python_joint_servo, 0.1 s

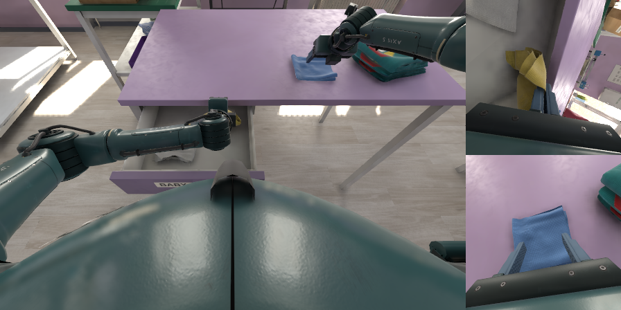R joints 92 32 -113 55 -100 39 38, 734 -305 874, 64 -4 -77, -5 -100 1, 72. L joints 56 23 -84 105 0 -83 -6, 532 37 823, 84 0 -54, 54 -1 84, 2. Torso joints 335. Base. Head 0 57. Camera 99 0 1250, 54 0 -84, 0 -100 0
right.servo_j([1.609, 0.561, -1.967, 0.955, -1.747, 0.675, 0.656])
right.gripper.move(0.072)
left.servo_j([0.969, 0.396, -1.474, 1.837, 0.008, -1.441, -0.098])
left.gripper.move(0.002)
torso.move(0.335)
base.move(0.000, 0.000, 0.000)
head.move(-0.001, 0.999)

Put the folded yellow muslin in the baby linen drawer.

left.servo_j([0.952, 0.402, -1.466, 1.880, 0.057, -1.482, -0.110])
left.gripper.move(0.000)
